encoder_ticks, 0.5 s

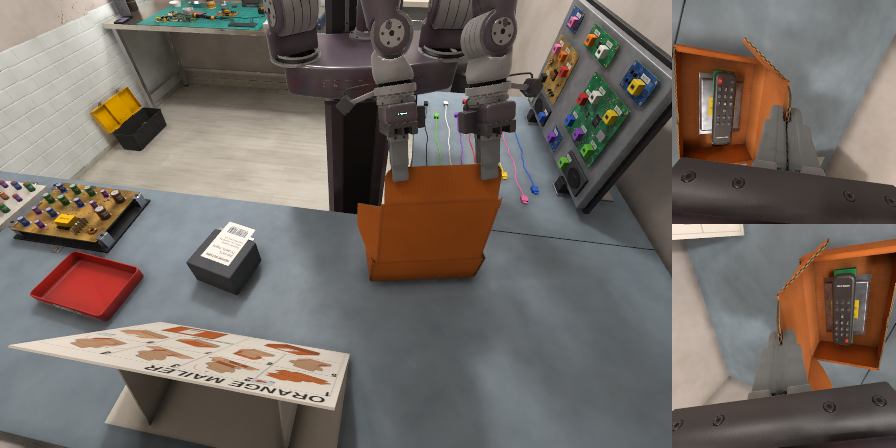R joints -31 11 38 98 -51 11 -11, 462 12 283, 45 10 -89, -89 0 -46, 2. L joints -8 5 39 107 -73 13 -10, 463 177 280, 43 15 -89, 90 0 44, 6. Torso joints 790. Base. Camera 913 -120 659, -66 2 -75, 4 100 -2
1696,2170,2480,3162,1463,2175,1920,2,1953,2105,2495,3269,1220,2191,1936,6,790,0,0,2048

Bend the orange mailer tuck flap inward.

1646,1995,2812,3038,722,2289,2665,0,1942,1846,2908,3118,563,2266,2609,0,787,0,0,2048
